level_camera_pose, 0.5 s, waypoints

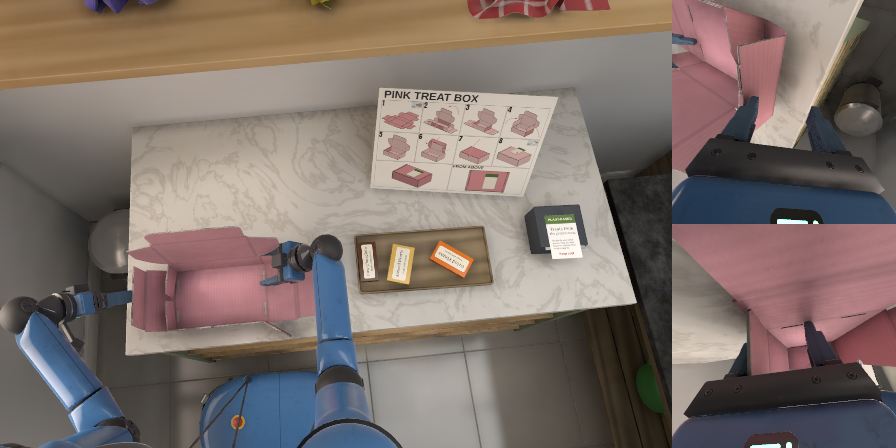R -187 1271 290, -72 70 -5, 7 0 -100, 55. L -532 1199 202, 47 84 28, -86 51 -8, 68. Base. Camera 1292, 0 95 31, 100 0 0
R453818322428570495507500400055 L367800300547584528414551492068 B500500500

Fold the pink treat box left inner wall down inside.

R453821322430571496507502400055 L389799303553580528418556493068
